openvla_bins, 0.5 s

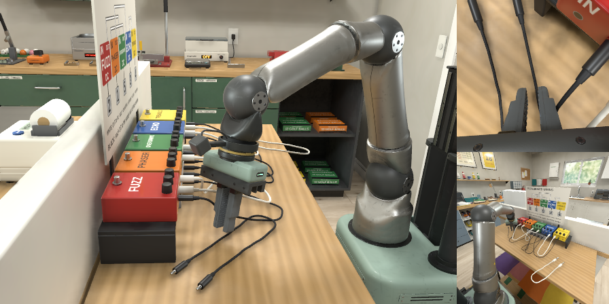R -7 125 725, -17 97 20, -74 -25 62, 13. Camera 409, 3 -94 -35

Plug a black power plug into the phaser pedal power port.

124 140 134 128 128 128 29
